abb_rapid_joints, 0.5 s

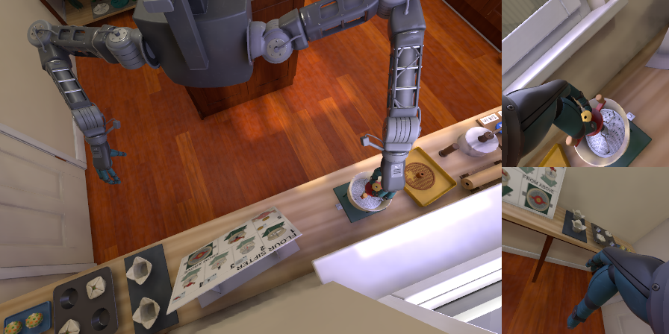R joints 89 107 -104 144 -130 53 -131, 370 -366 142, 0 0 -100, 100 0 0, 96, tips 15 -12 123, 21 106 124, 4 106 125, -13 107 122. L joints 20 115 -45 108 94 -27 19, 442 582 173, -1 0 -100, -99 -16 0, 20, tips 21 -30 124, 26 -65 126, 3 -63 125, -10 -43 56. Torso joints 293. Base. Camera 665 244 943, -35 -10 -93, -4 99 -9
T_ROB_R: MoveAbsJ [89.0,107.2,-104.4,143.6,-129.5,53.0,-131.5], vmax, fine, tool0;
T_ROB_R: g_MoveTo 96.0;
T_ROB_R: Set_thumb [14.9,-12.0,123.1];
T_ROB_R: Set_index [21.1,105.7,124.2];
T_ROB_R: Set_middle [4.0,106.3,125.3];
T_ROB_R: Set_ring [-12.5,106.7,121.6];
T_ROB_L: MoveAbsJ [20.0,114.6,-44.5,108.2,93.8,-26.9,19.5], vmax, fine, tool0;
T_ROB_L: g_MoveTo 19.6;
T_ROB_L: Set_thumb [21.0,-29.5,124.0];
T_ROB_L: Set_index [25.6,-65.0,125.6];
T_ROB_L: Set_middle [3.1,-63.2,125.4];
T_ROB_L: Set_ring [-10.0,-42.8,55.7];
Set_torso [293.2];
Set_base [0.0,0.0,0.0];

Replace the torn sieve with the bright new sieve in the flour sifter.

T_ROB_L: MoveAbsJ [21.0,119.3,-41.8,110.8,92.8,-30.7,28.1], vmax, fine, tool0;
T_ROB_L: g_MoveTo 62.2;
T_ROB_L: Set_thumb [15.6,-8.9,124.6];
T_ROB_L: Set_index [24.5,-85.2,125.2];
T_ROB_L: Set_middle [5.4,-84.9,124.9];
T_ROB_L: Set_ring [-9.9,-39.3,63.5];
Set_base [-0.1,0.0,0.0];
